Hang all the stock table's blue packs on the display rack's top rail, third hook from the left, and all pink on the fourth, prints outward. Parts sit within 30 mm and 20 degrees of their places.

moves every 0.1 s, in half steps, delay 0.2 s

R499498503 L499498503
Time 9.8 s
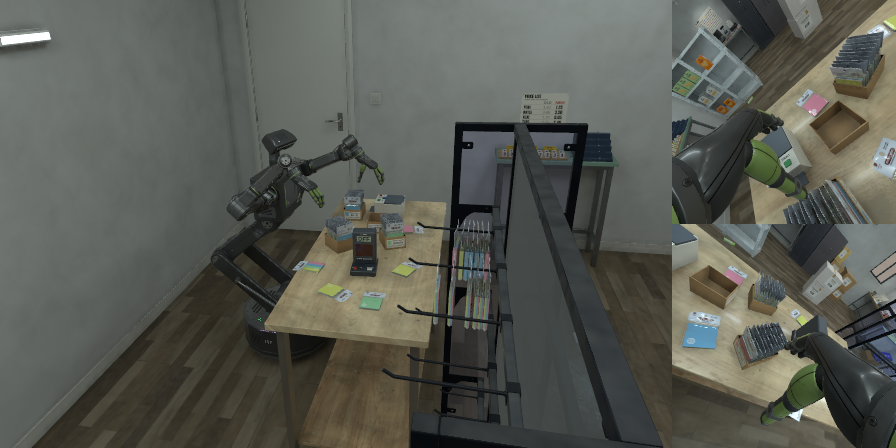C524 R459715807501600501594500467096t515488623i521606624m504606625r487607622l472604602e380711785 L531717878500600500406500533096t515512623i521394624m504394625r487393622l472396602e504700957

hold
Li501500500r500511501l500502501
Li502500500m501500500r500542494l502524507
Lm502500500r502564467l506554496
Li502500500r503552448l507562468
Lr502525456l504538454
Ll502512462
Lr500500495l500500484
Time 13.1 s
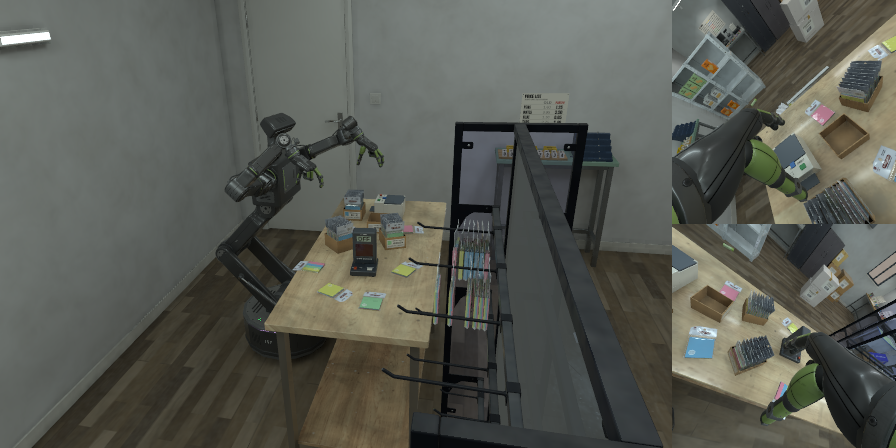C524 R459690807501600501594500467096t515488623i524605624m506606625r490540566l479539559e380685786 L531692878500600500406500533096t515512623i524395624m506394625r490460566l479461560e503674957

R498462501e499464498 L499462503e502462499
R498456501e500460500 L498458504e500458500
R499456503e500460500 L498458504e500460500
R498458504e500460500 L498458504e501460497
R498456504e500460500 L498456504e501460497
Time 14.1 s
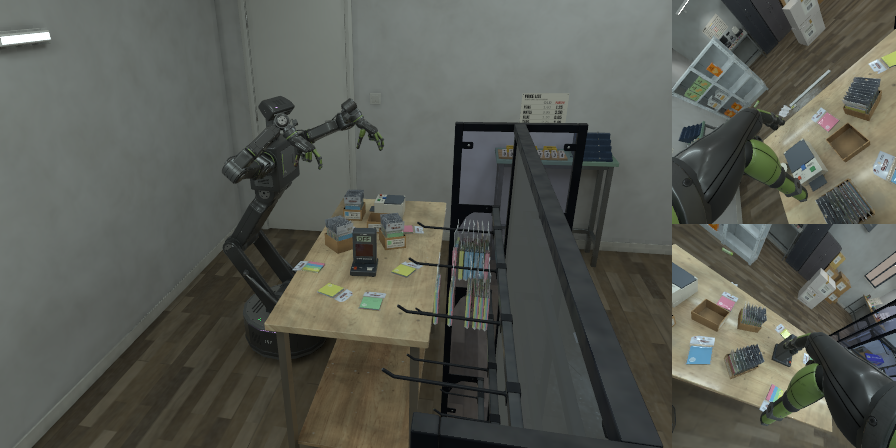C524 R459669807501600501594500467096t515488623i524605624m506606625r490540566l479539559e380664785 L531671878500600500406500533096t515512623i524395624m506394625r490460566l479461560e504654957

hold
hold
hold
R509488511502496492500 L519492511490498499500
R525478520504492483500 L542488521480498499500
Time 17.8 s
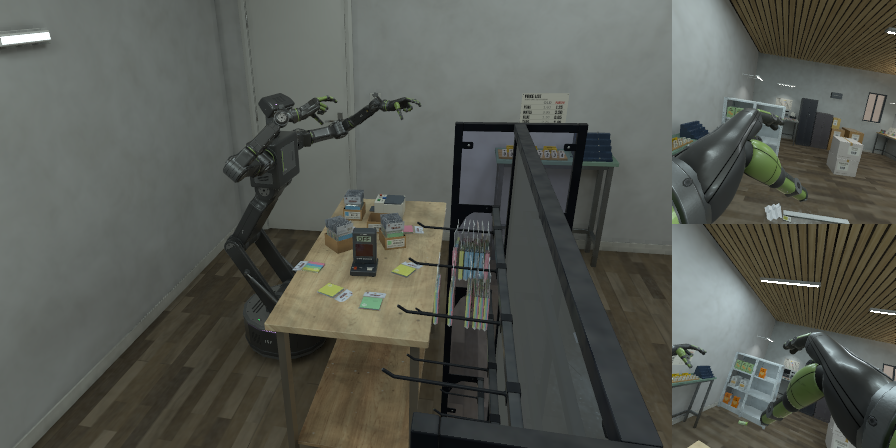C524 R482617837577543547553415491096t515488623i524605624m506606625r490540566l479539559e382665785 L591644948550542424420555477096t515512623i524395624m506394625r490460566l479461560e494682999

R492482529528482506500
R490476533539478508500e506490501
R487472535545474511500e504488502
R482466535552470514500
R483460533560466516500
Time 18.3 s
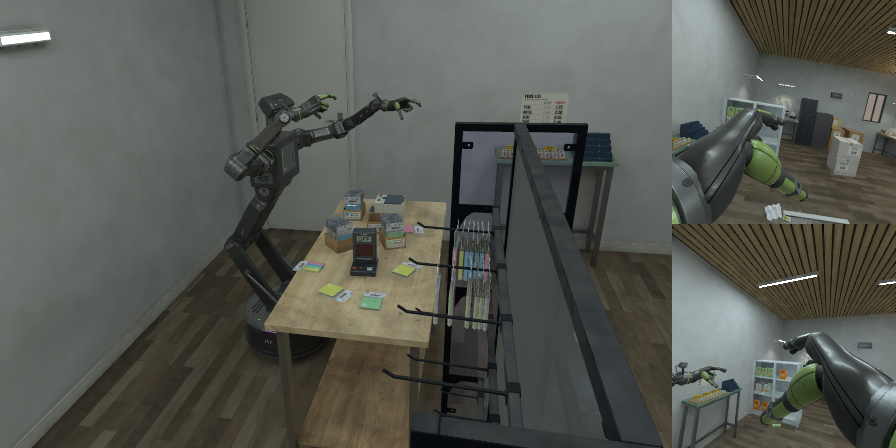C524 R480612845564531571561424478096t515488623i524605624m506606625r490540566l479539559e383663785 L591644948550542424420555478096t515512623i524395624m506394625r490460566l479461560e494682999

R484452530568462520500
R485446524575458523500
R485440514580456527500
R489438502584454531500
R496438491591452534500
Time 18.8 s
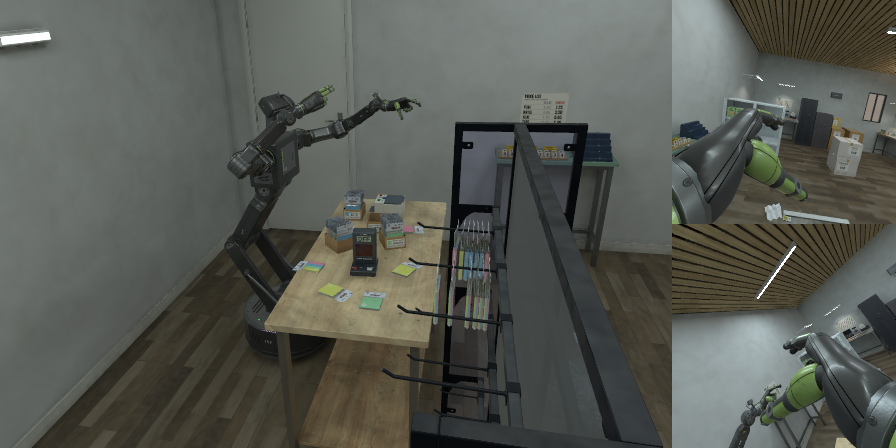C524 R475597853531484594585460466096t515488623i524605624m506606625r490540566l479539559e388661785 L591644948550542424420555477096t515512623i524395624m506394625r490460566l479461560e494682999

R505440475595452536500
R515446461599450538500
R528458451604448542500
R541474442608448545500
R554490436609450546500
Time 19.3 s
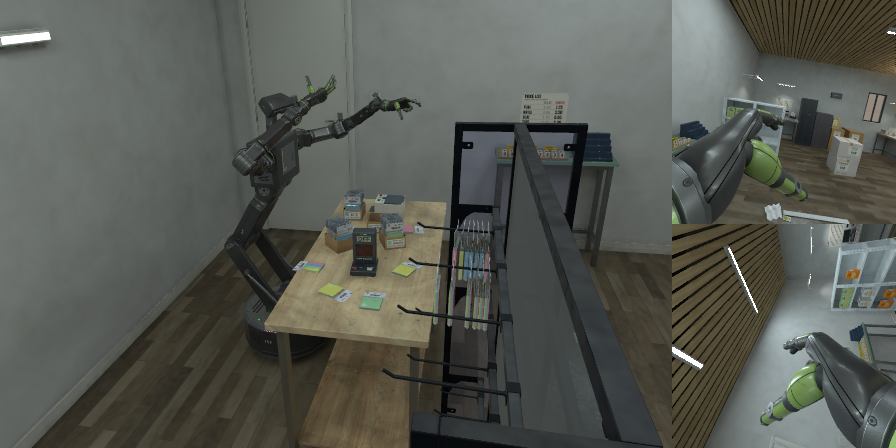C524 R478580843511417555599514500096t515488623i524605624m506606625r490540566l479539559e393658786 L591644948550542424420555477096t515512623i524395624m506394625r490460566l479461560e494682999

R565510434613450549500
R570532438613454549500
R574554445614458548500
R575576454615462549500
R572594468615468549500
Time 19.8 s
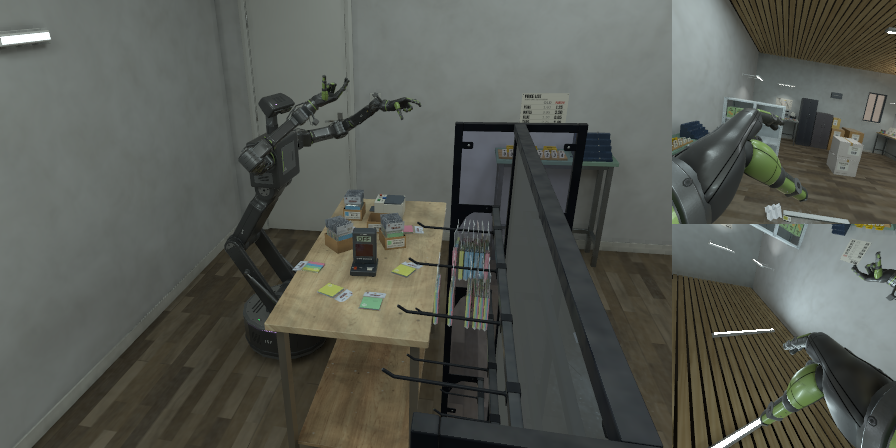C524 R498586823546417470575518564096t515488623i524605624m506606625r490540566l479539559e401655787 L591644948550542424420555477096t515512623i524395624m506394625r490460566l479461560e494682999

R563606483614474550500
R552616500609480551500e529494508
R541622512606486553500e527492509
R526622521603492552500e527494509
R513620532596500552500e526496507
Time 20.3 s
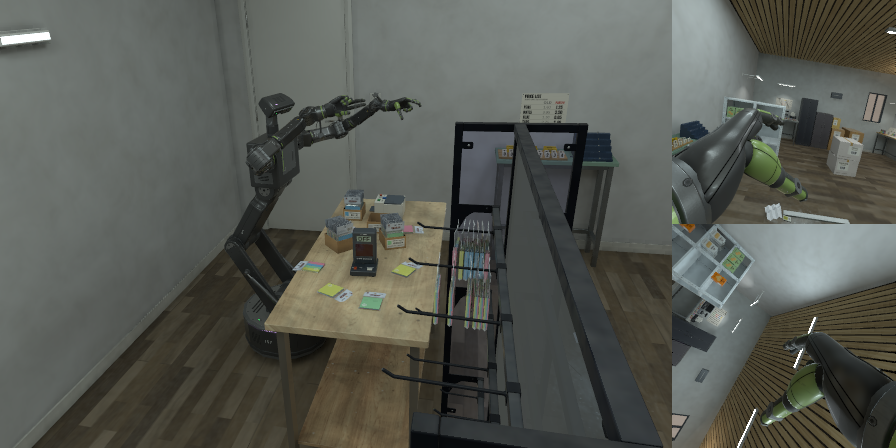C524 R516619818578504438560471574096t515488623i524605624m506606625r490540566l479539559e409655788 L591644948550542424420555477096t515512623i524395624m506394625r490460566l479461560e494682999

R499614539589506552500e526498507
R488606544582510554500e524496508
R477592546574512552500
R471580547566514550500
R467568545557516547500
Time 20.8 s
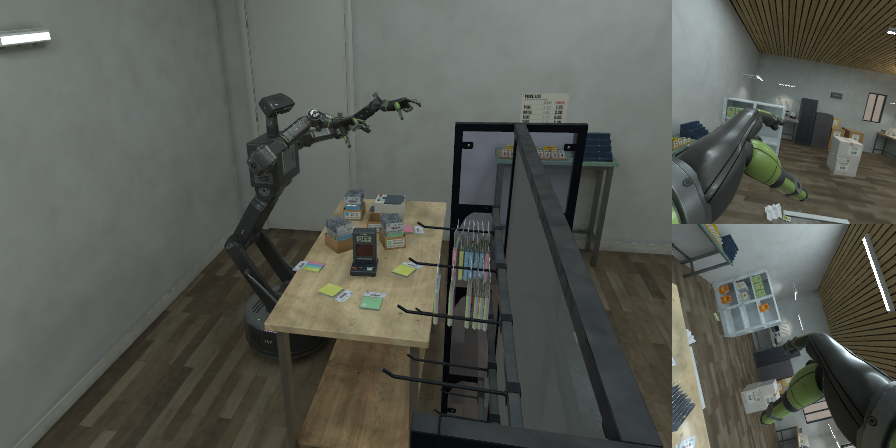C524 R515652830553579470583459538096t515488623i524605624m506606625r490540566l479539559e415654790 L591644948550542424420555477096t515512623i524395624m506394625r490460566l479461560e494682999

R464556544548516545500
R464546540541514540500
R465538534533514536500
R469528530527512530500
R472520523522510526500
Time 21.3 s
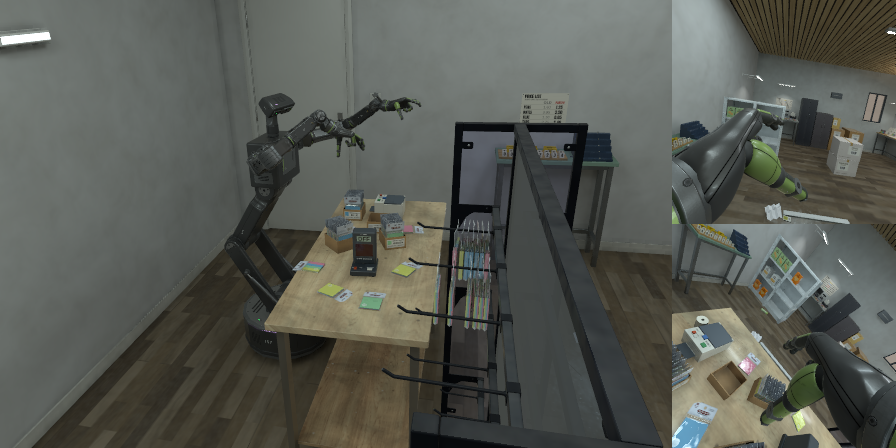C524 R504669843515599504598485511096t515488623i524605624m506606625r490540566l479539559e419655792 L591644948550542424420555477096t515512623i524395624m506394625r490460566l479461560e494682999

R479514511514510522500e506492506
R487508501507508515500
R492502498
R494500499501502502500
hold
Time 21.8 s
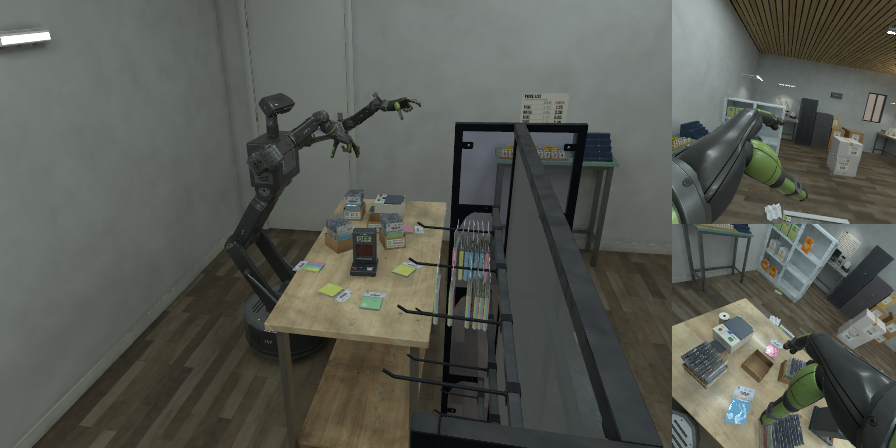C524 R499672847499599515600501503096t515488623i524605624m506606625r490540566l479539559e420654792 L591644948550542424420555477096t515512623i524395624m506394625r490460566l479461560e494682999

R497498499
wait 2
L495496496497502502500
L493492493492504503500
L488488489486506504500
L482484483478510507500
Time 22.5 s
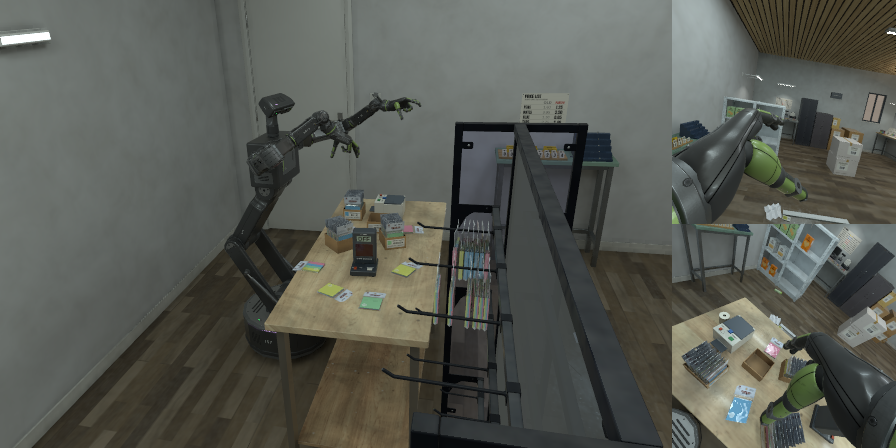C524 R499673847499599515600501502096t515488623i524605624m506606625r490540566l479539559e421654792 L590644948549541423419554477096t515512623i524395624m506394625r490460566l479461560e494682999

L479478478470512510500e500498500
Re500496500 L475472473465516513500e498494501
L470466472458518516500e500498500
Re501504502 L465462472451522520500e500500500
L462454475446524523500e500496500
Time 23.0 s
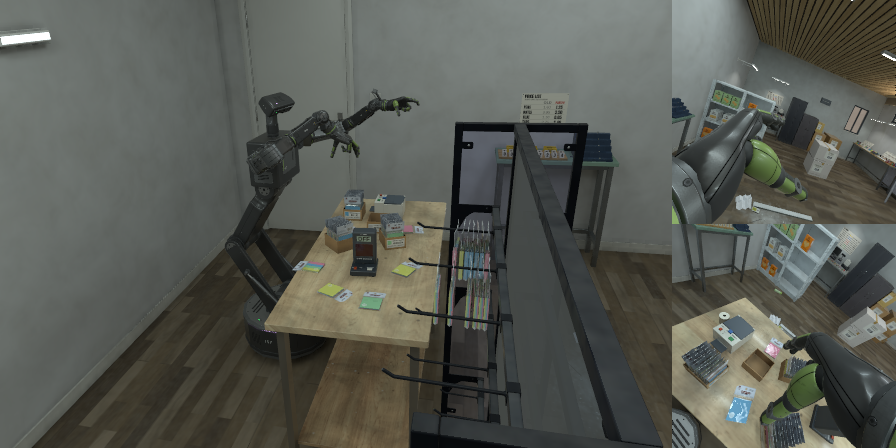C524 R499673847499599515600501502096t515488623i524605624m506606625r490540566l479539559e420653792 L585638942536523410412540475096t515512623i524395624m506394625r490460566l479461560e493682999

L461450477440528529500e500498500
Re500496500 L461448480436532534500e500498500
Re498500501 L461446485431534537500e500498500
L462446493427536542500e498498501
L465442501423540547500e498496501
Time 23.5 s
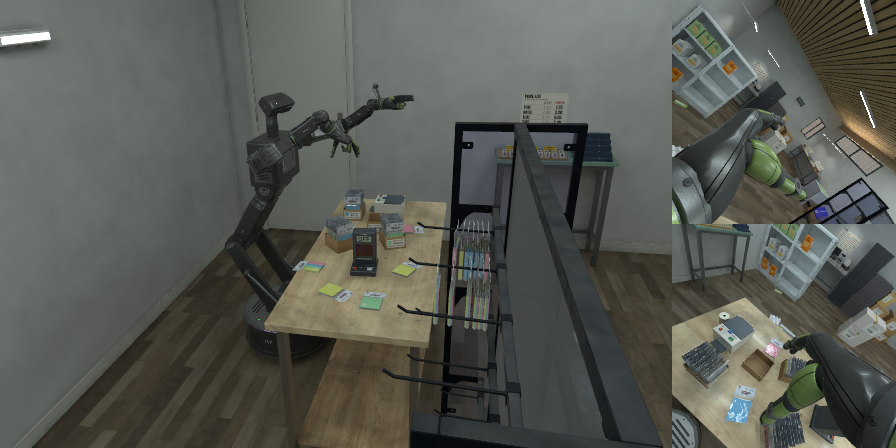C524 R499673847499599515600501502096t515488623i524605624m506606625r490540566l479539559e420653792 L575624936512476404401503487096t515512623i524395624m506394625r490460566l479461560e493681999

Re507506500 L471446507422542553500
L478452514421544558500
L486458519417548563500
L494466523416550566500
L501478523416552569500
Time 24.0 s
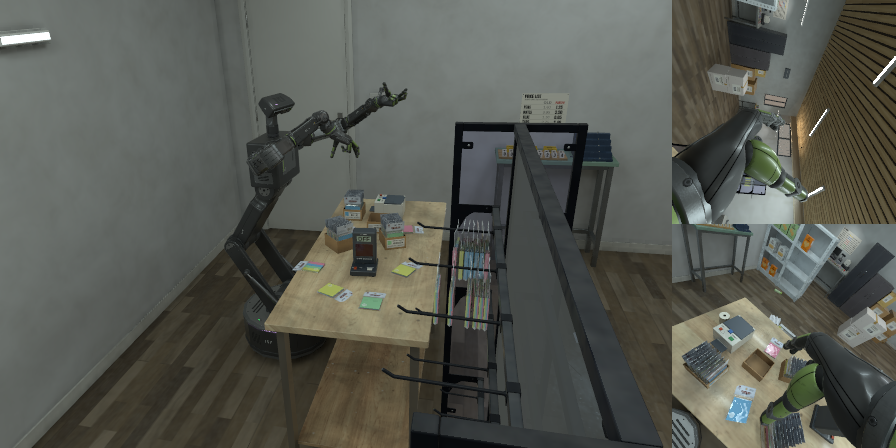C524 R499673846499599515600501502096t515488623i524605624m506606625r490540566l479539559e421654792 L568608939508419441415463539096t515512623i524395624m506394625r490460566l479461560e492680999

L510490522414552573500
L515504519416554576500
L519516514416554576500
L522528508415552579500
L521540499416550580500
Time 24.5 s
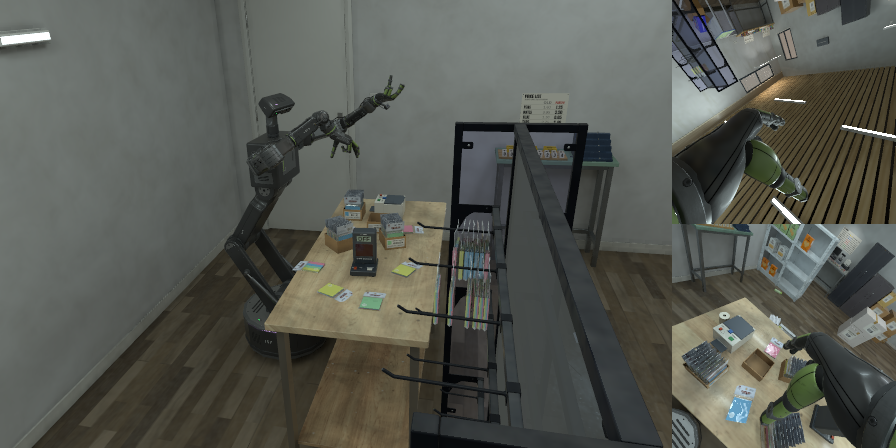C524 R499673847499599515600501502096t515488623i524605624m506606625r490540566l479539559e421654792 L573606947554416498474481595096t515512623i524395624m506394625r490460566l479461560e491678999

L515550493417548582500
L509558485420546583500
L502560477422542582500
L495564470425538582500e498496501
L489566464427534583500e498492501
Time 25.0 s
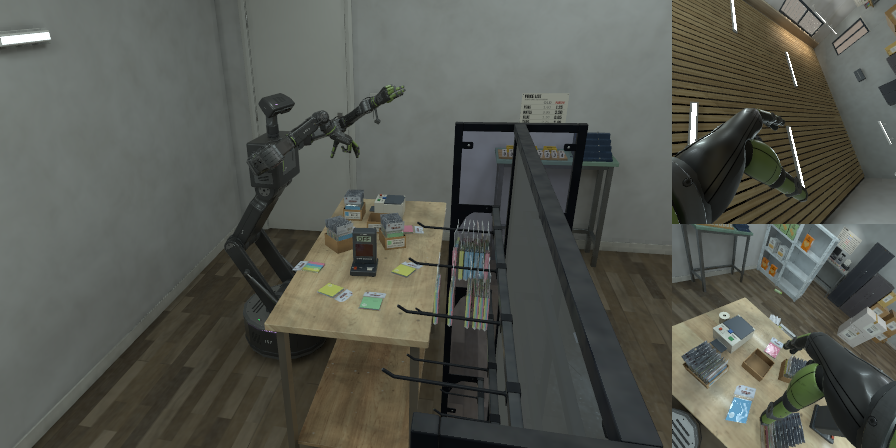C524 R499673846499599515600501502096t515488623i524605624m506606625r490540566l479539559e421654792 L580621946598483504506552585096t515512623i524395624m506394625r490460566l479461560e491678999

L481564463432530582500e498494501
L472564461437526579500e500498500
L466558462443520577500e500500500
L462554463446518575500e498494501
L457550463451514572500e498494501
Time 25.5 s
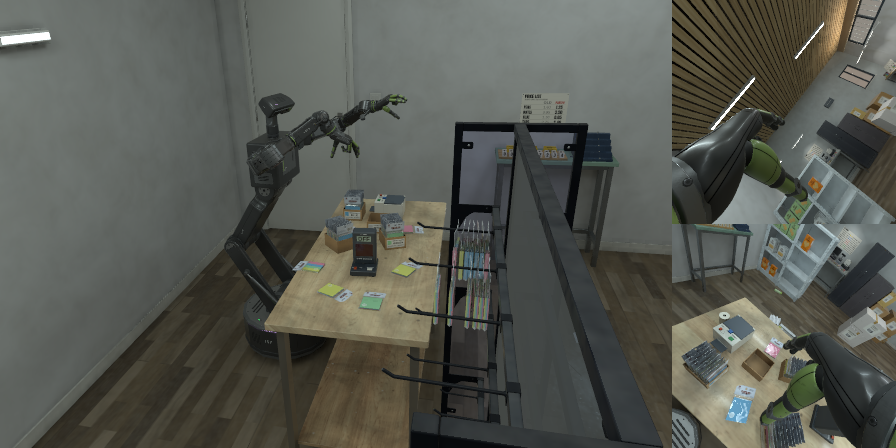C524 R499672847499599515600501502096t515488623i524605624m506606625r490540566l479539559e421654792 L575642935581546465468586539096t515512623i524395624m506394625r490460566l479461560e490678999

L458544468458510568500e498494501
L457540471463510564500
L458532475469508558500
L459530477474506552500
L463524479478504547500e498494501
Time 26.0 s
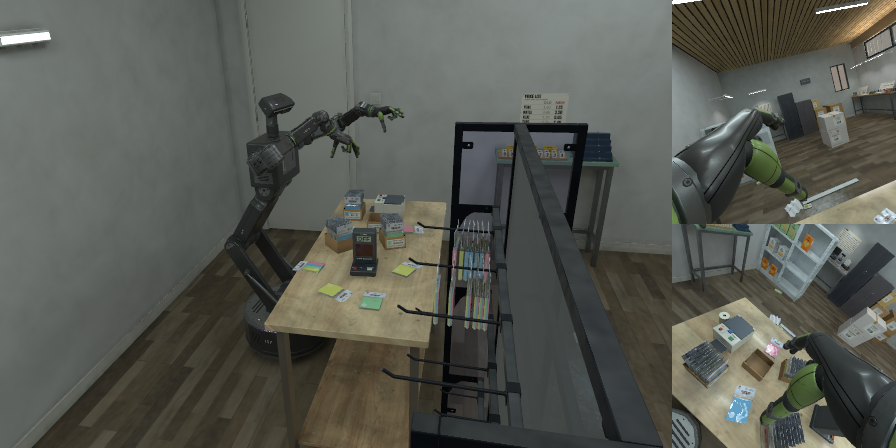C524 R499673846499599515600501502096t515488623i524605624m506606625r490540566l479539559e421654792 L563656925537564433421560514096t515512623i524395624m506394625r490460566l479461560e489677999

L466518484484502541500
L471512488486502533500
L476510489489502526500
L484508494493500519500
L488502496498500511500
